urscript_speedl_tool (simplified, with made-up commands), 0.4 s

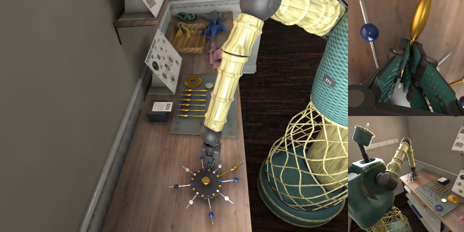R 60 927 527, 0 100 0, 95 0 -33, 4. Camera 966, -9 73 67, 99 13 0

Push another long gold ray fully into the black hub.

speedl(in_tool([-0.001, 0.000, 0.000, 0.00, 0.00, 0.00]), a=5)
rq_move(206)
